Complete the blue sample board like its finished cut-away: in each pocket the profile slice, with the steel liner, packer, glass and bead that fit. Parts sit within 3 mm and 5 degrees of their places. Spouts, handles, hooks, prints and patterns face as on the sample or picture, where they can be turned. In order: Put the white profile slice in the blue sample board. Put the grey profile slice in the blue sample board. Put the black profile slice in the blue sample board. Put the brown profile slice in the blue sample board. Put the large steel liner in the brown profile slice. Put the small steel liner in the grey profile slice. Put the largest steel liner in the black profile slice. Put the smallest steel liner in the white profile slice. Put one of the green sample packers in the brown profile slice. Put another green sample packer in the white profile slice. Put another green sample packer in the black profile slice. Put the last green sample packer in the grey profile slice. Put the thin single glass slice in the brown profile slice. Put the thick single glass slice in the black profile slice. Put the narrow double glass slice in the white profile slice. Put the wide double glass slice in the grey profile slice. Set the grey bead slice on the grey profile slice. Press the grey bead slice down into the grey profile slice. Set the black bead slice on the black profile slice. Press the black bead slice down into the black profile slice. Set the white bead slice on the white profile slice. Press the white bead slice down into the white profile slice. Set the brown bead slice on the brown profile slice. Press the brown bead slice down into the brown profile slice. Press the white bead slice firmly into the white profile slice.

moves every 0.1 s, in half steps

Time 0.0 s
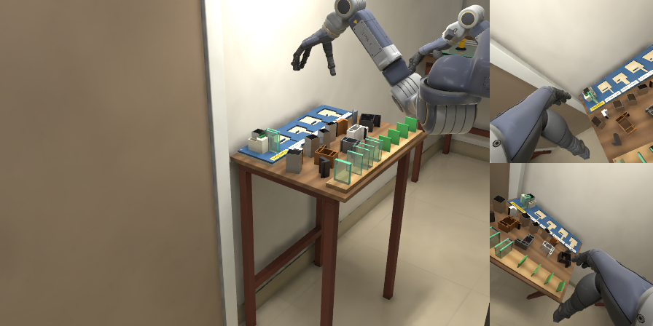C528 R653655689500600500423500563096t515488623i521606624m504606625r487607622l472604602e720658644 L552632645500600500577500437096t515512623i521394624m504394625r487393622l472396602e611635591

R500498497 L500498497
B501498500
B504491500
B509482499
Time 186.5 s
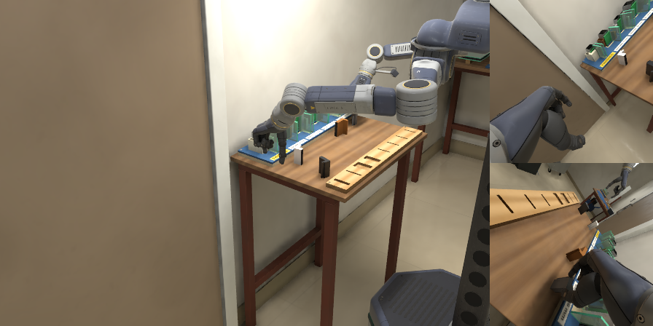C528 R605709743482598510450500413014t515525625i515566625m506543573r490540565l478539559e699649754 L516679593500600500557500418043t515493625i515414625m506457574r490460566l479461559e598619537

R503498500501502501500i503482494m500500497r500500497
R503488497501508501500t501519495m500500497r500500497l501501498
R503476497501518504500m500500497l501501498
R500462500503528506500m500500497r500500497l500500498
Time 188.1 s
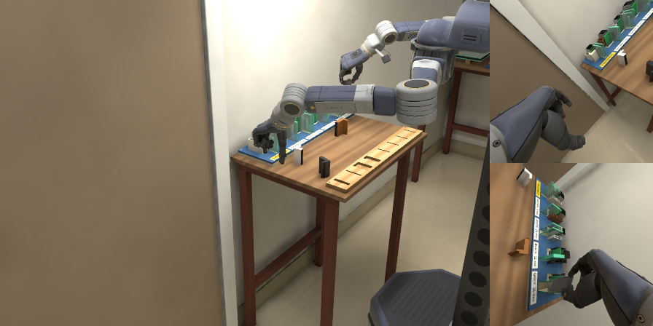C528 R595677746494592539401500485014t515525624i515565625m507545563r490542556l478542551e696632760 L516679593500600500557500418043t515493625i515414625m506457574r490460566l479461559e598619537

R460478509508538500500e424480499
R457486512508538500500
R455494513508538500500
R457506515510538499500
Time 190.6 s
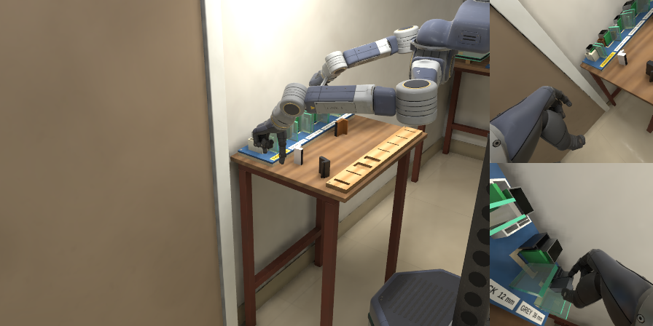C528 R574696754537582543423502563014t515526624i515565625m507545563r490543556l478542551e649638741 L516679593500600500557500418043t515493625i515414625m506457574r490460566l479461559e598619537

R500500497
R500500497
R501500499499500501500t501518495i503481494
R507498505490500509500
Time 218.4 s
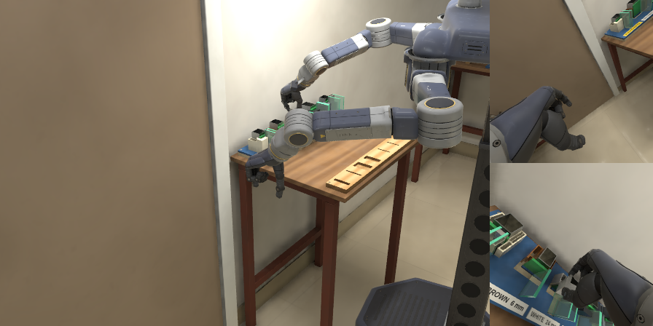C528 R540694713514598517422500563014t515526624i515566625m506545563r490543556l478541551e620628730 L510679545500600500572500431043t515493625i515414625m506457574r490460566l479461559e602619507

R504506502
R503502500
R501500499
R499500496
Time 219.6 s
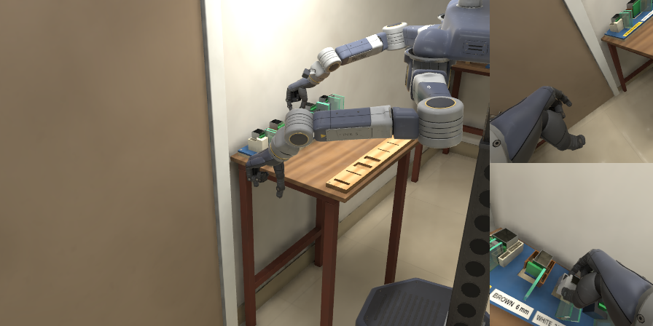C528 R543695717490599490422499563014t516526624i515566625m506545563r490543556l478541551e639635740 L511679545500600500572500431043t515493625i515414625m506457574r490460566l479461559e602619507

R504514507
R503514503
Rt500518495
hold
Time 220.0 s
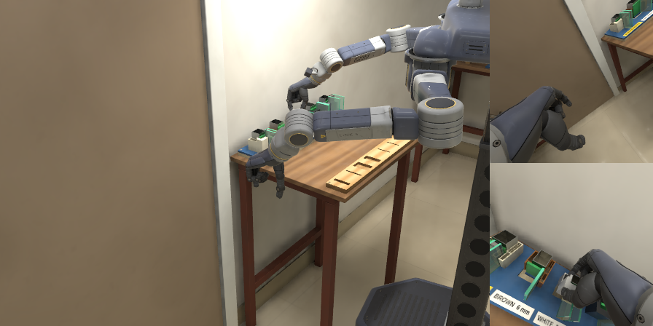C528 R543696718489599487422499563014t516526624i515566625m506545563r490543556l478541551e642637741 L511679545500600500572500431043t515493625i515414625m506457574r490460566l479461559e602619507

hold
R503504503t500514496i502487496
R501502501t500505499i501495499
R501502501t500499500i500501500
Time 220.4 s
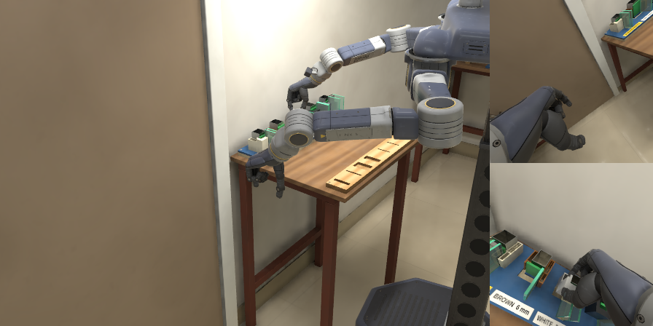C528 R543696718489599487422499563015t515525624i515566625m506545563r490543556l478541551e642637741 L511679545500600500572500431043t515493625i515414625m506457574r490460566l479461559e602619507

Rt500498500i500503500
Rt500497500i500504500
Rt500497500i500504500
Rt500495500i500506500m500499505r500500503l500499501
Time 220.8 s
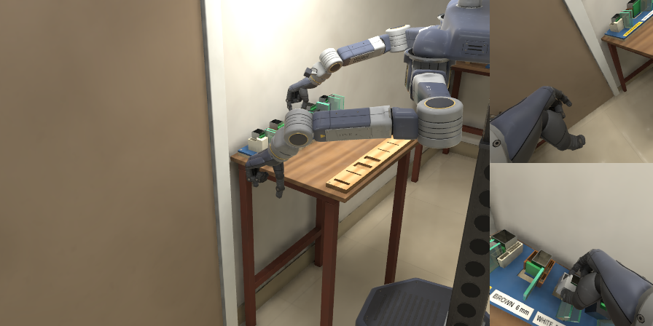C528 R543696718489599487422499563020t515522624i515570625m506545563r490543556l478541551e641637741 L510679545500600500572500431043t515493625i515414625m506457574r490460566l479461559e602619507

Rt500498500i500504500m500498507r500499504l501498505
R503490500m500498508r500498507l500499504
R503474500m500500506r500499504l500499503e498482504
R506468497m500501504r499500504l500500502e500478506
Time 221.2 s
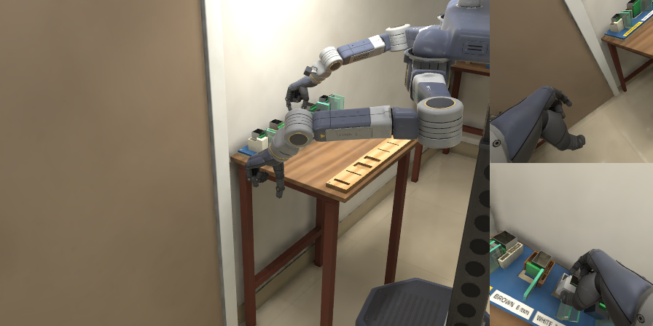C528 R543694718489599488422500563023t515520624i515573625m506542571r490541562l478540555e641635741 L510679545500600500572500431043t515493625i515414625m506457574r490460566l479461559e602619507

R510474491m500501503r500500502e501484504
R516486485r500500502l501500502
R521498481r500500502
R519508485r500500502l500500502
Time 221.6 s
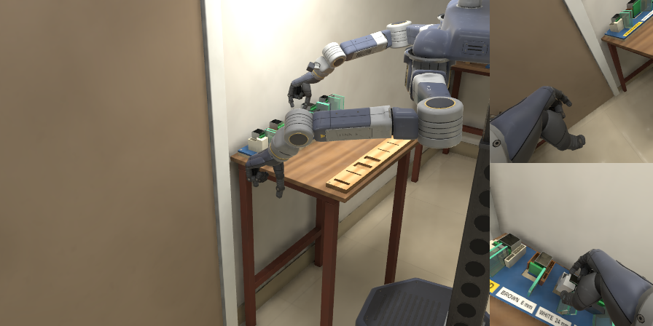C528 R546691715489599488422499563023t515520624i515574625m506543574r490541564l479540557e642633742 L510679545500600500572500431043t515493625i515414625m506457574r490460566l479461559e602619507

R512514492l500500502
R504524499r500499501
R500544503
R501564504e498528491
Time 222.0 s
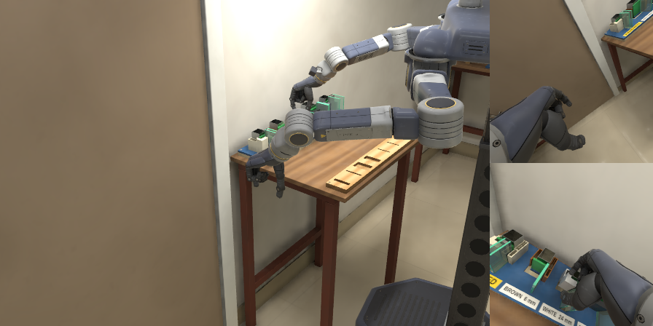C528 R547695714488599488422498563022t515520624i516570625m506543574r490540566l478539559e643637741 L511679545500600500572500431043t515493625i515414625m506457574r490460566l479461559e602619507

R500574506499500499500i500504501e496530490
R501562504i499506501
R503540503i499507501
Ri499507502
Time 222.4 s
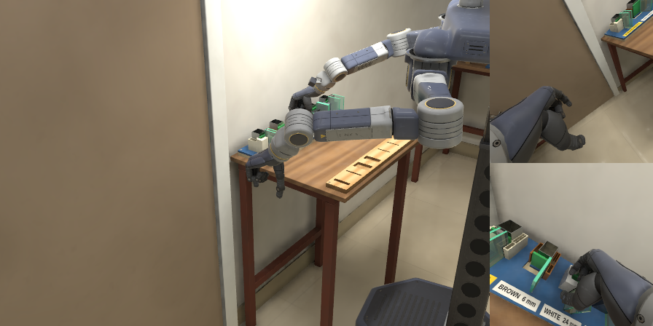C528 R546703715487598489422497563022t515520624i515570624m506543574r490540566l478540559e643641740 L511679545500600500572500431043t515493625i515414625m506457574r490460566l479461559e602619507

hold
R506526500i499508502
Ri499508502
Ri499509502
R504518502
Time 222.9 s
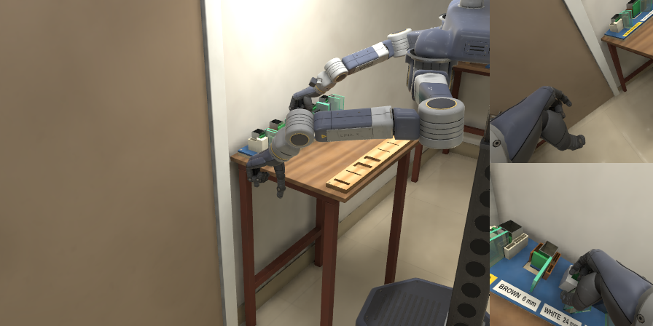C528 R546703715486598489422496563022t515520624i515571625m506543574r490540566l478540559e643641740 L511679545500600500572500431043t515493625i515414625m506457574r490460566l479461559e602619507

R504500502497498494500i499510501
R504484502497490494500
R504476504500476494500
R507474502502466496500t500498500e513462515
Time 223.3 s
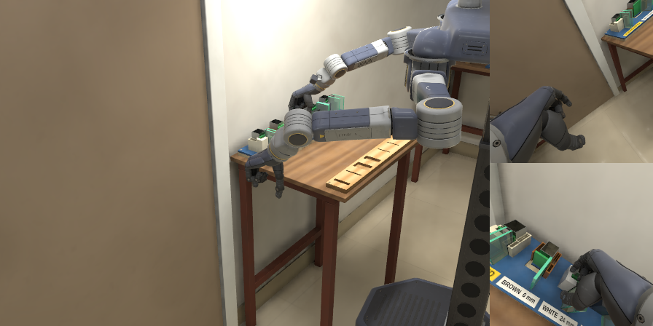C528 R546700715491599488417499556027t515520624i514580626m506543574r490540566l478540559e644638741 L510679545500600500572500431043t515493625i515414625m506457574r490460566l479461559e602619507

R514474501503462497500i501497500e515462514
R515476502504462499500i501495499e520464514
R515482502504462499500
R517486504504464499500
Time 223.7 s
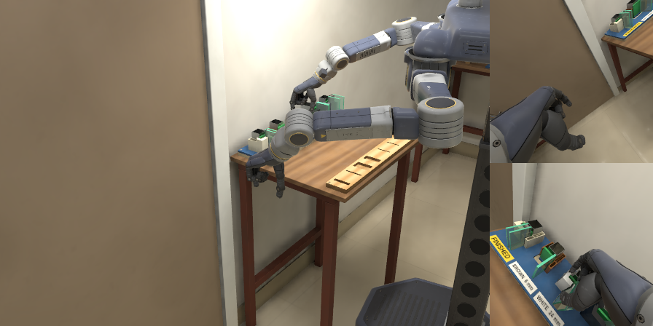C528 R549696715496599489405499530026t515518624i515576625m506543574r490540566l478540559e648630744 L511679545500600500572500431043t515493625i515414625m506457574r490460566l479461559e602619507

R520486504504464499500
R522486504504462499500
R522488504504462499500
R522490504503462500500
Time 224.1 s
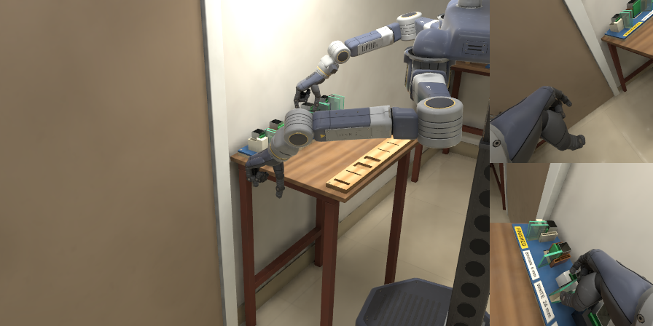C528 R553693716499600492400499503026t515518624i515576625m506543574r490540566l478540559e653627746 L510679545500600500572500431043t515493625i515414625m506457574r490460566l479461559e602619507

R522492504503462500500
R524492503506462500500
R524494503506462500500
R525494504504462502500e514512501
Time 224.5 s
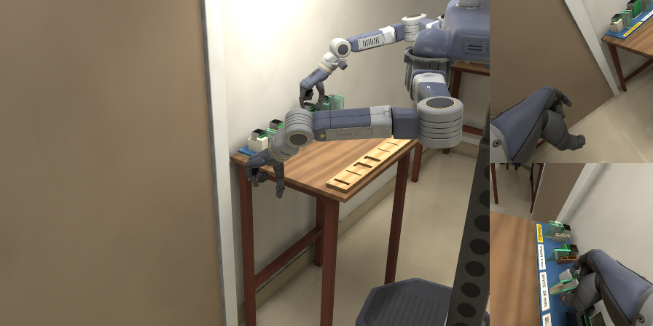C528 R558691716501600495403500475026t515518624i515576625m506543574r490540566l478540559e657629746 L510679545500600500572500431043t515493625i515414625m506457574r490460566l479461559e602619507

R525496504504462502500
R525496504504462502500
R525496504504462502500
R525496504504464502500
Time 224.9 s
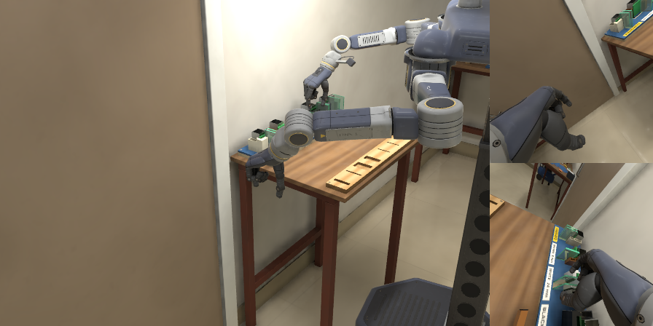C528 R563690717500600499414500449026t515518624i515576625m506543574r490540566l478540559e660632746 L510679545500600500572500431043t515493625i515414625m506457574r490460566l479461559e602619507

R525498504504462502500
R525500504503462503500e501506499
R525498504503462503500
R525500504504462502500
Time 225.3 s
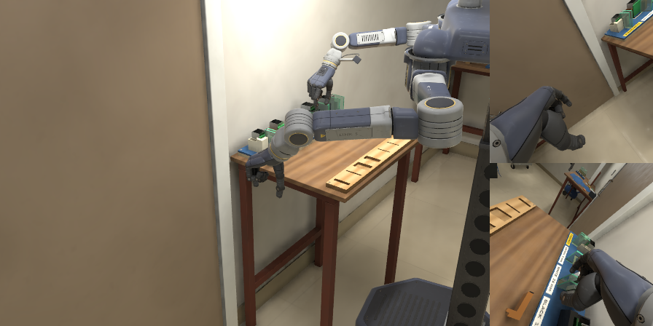C528 R568690718498600501432500427026t515518624i515576625m506543574r490540566l478540559e661634746 L510679545500600500572500431043t515493625i515414625m506457574r490460566l479461559e602619507

R525500504503464503500
R525500504503464503500
R525502504503462503500
R527502503501462504500e494498500
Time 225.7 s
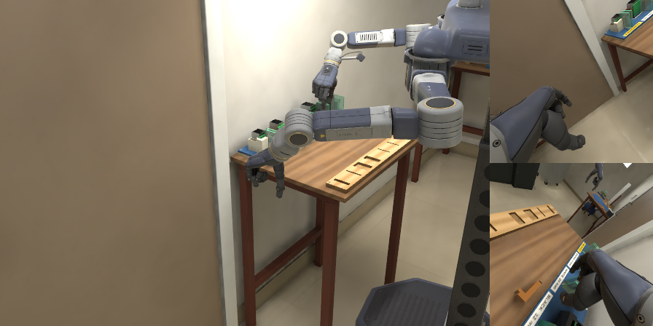C528 R573690719496600502455500411026t515518624i515576625m506543574r490540566l478540559e660636745 L511679545500600500572500431043t515493625i515414625m506457574r490460566l479461559e602619507

R525502504501464504500
R527502506503464506500
R525504504501462504500
R525504504501462504500
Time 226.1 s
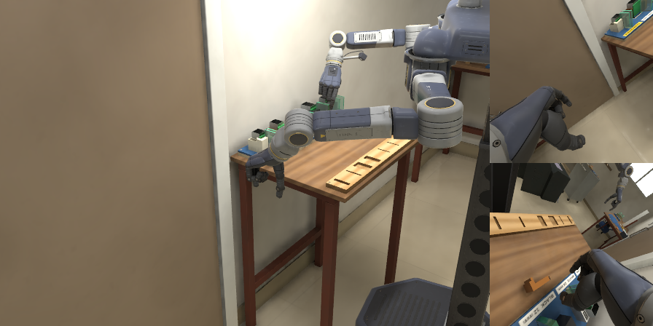C528 R578691720491600502482500402026t515518624i515576625m506543574r490540566l478540559e660636745 L511679545500600500572500431043t515493625i515414625m506457574r490460566l479461559e602619507

R524506503501462504500
R524506506500464503500e489496499
R524506506500464503500e486496499
R524508506501464504500e489496499
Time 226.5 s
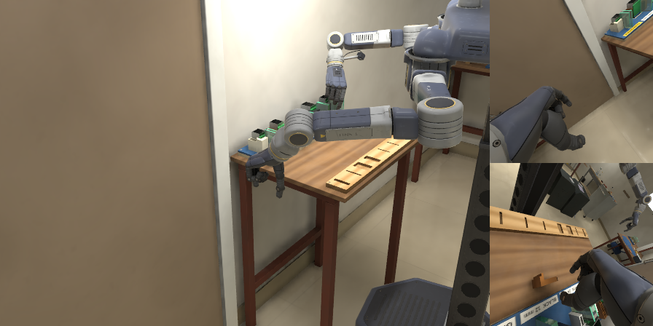C528 R582693721488599499510500400026t515518624i515576625m506543574r490540566l478540559e658636745 L510679545500600500572500431043t515493625i515414625m506457574r490460566l479461559e602619507

R522510504500462506500e487500498
R522510504498462504500e487500498
R522512504500464503500e485500498
R521514505500464503500e485500498
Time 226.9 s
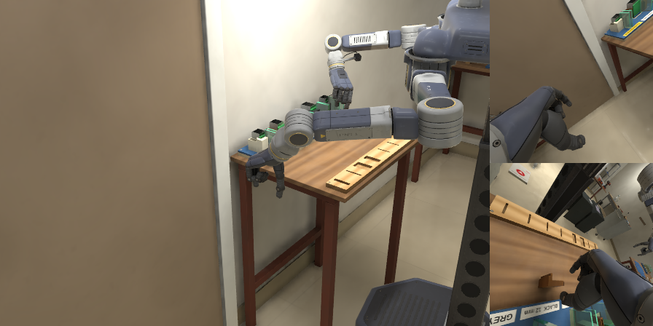C528 R587695722486599495537500407026t515518624i515576625m506543574r490540566l478540559e656636745 L511679545500600500572500431043t515493625i515414625m506457574r490460566l479461559e602619507

R520514504498462504500e483502496
R517516504498462504500e480502496
R514520504497464503500e479502495
R510520502497466503500e476502494
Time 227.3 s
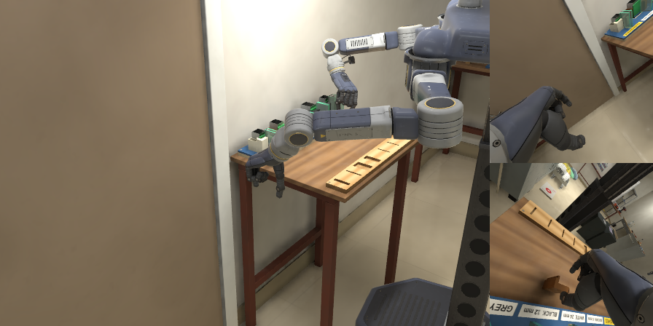C528 R590699722485598489561500421026t515518624i515576625m506543574r490540566l478540559e652637744 L511679545500600500572500431043t515493625i515414625m506457574r490460566l479461559e602619507

R507516502497472503500
R504510502499480501500
R503506500500488500500
R503504500500494500500
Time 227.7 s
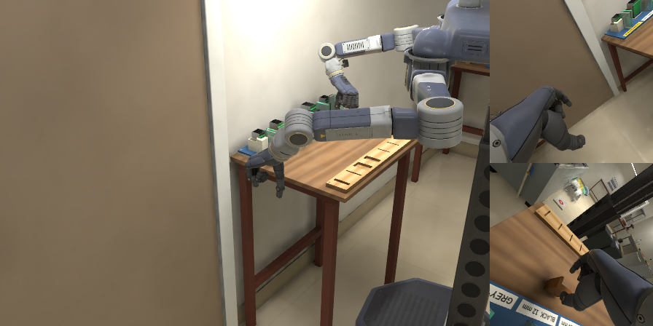C528 R591701722486598485573500432026t515518624i515576625m506543574r490540566l478540559e649637743 L510679545500600500572500431043t515493625i515414625m506457574r490460566l479461559e602619507

hold
hold
hold
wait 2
R503512503501498501500
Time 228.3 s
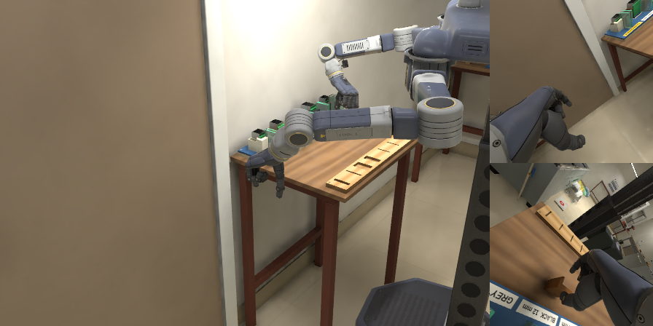C528 R591702723486598485574500433026t515518624i515576625m506543574r490540566l478540559e649637743 L510679545500600500572500431043t515493625i515414625m506457574r490460566l479461559e602619507

R503526503t500502500i500498500
R503530503499498501500t500504500i500496500r500500499
R501526501t500503500i500498500r500501500
R503518500500500500500t500504500i500496500r500501500
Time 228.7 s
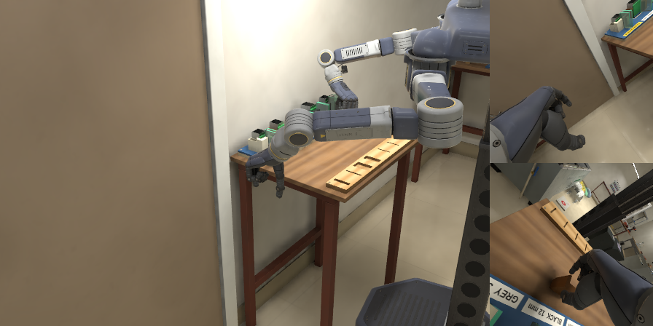C528 R591708723486598484575500434022t515521624i515573625m506543574r490541566l478540559e648640742 L510679545500600500572500431043t515493625i515414625m506457574r490460566l479461559e602619507

R503508500t500504500i500496500r500500501
R503502500
Rt500504500i500496500r500499500
Rt500504500i500496500
hold
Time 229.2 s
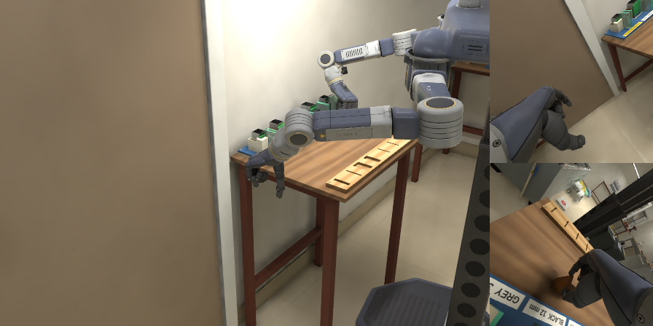C528 R591709723486598485575500434016t516525624i515569625m506543574r490540566l478540559e648641742 L510679545500600500572500431043t515493625i515414625m506457574r490460566l479461559e602619507

hold
Rt500509498i501491498m500500498r500501498l501500498
R501498499500502500500t501516495i502484495m500500497r500500497
R501490499499508501500t501517495i502483495m500500497l501500497
